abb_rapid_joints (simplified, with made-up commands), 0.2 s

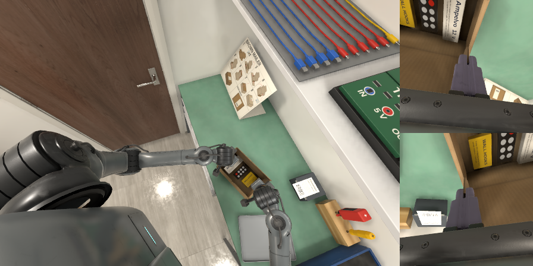R joints 11 21 -42 97 -28 -73 75, 457 -102 165, 38 -1 -92, 5 100 1, 2. L joints 4 16 -37 98 -5 -74 48, 455 102 162, 38 0 -93, -4 100 -2, 2. Torso joints 741. Base. Camera 199 43 969, 26 29 -92, 75 -67 0
T_ROB_R: MoveAbsJ [11.3,21.3,-41.6,97.4,-27.6,-73.3,74.8], v10, fine, tool0;
T_ROB_R: g_MoveTo 1.8;
T_ROB_L: MoveAbsJ [4.4,16.3,-37.3,98.3,-5.2,-74.4,47.9], v10, fine, tool0;
T_ROB_L: g_MoveTo 2.1;
Set_torso [740.8];
Set_base [0.0,0.0,0.0];

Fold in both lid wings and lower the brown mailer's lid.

T_ROB_R: MoveAbsJ [16.0,27.8,-57.0,98.9,-11.3,-69.1,80.2], v400, fine, tool0;
T_ROB_R: g_MoveTo 0.3;
T_ROB_L: MoveAbsJ [6.5,21.9,-48.3,99.1,6.5,-69.1,54.0], v300, fine, tool0;
T_ROB_L: g_MoveTo 0.1;
Set_base [0.2,-0.1,0.0];
